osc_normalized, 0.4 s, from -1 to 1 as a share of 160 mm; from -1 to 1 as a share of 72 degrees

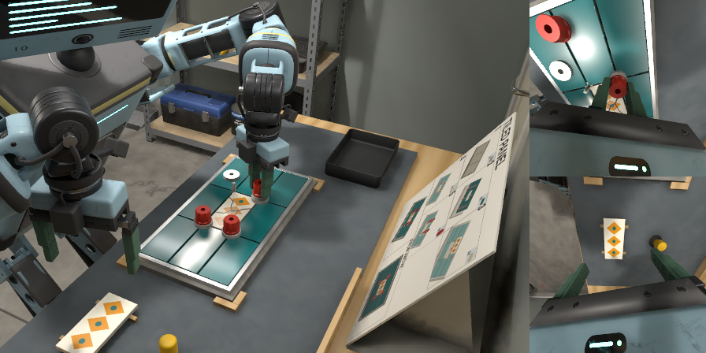R 441 -325 167, 1 0 -100, 96 27 1, 110. L 509 73 67, 0 0 -100, 88 -47 0, 28. Base. Camera 873 -708 666, -34 76 -55, 90 44 4

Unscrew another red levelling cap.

[0.000, 0.000, 0.000, 0.000, 0.000, 0.000, -1.00, 0.000, -0.004, 0.004, 0.000, 0.000, 0.363, 0.30, 0.000, 0.000, 0.000]
